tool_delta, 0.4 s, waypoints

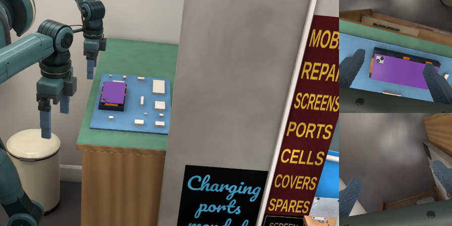R -204 618 1033, 0 100 0, 16 0 99, 110. L -191 743 1600, 0 100 0, -2 0 100, 90. Base. Camera 880, 5 48 87, 99 -10 0

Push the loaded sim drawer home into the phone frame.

done
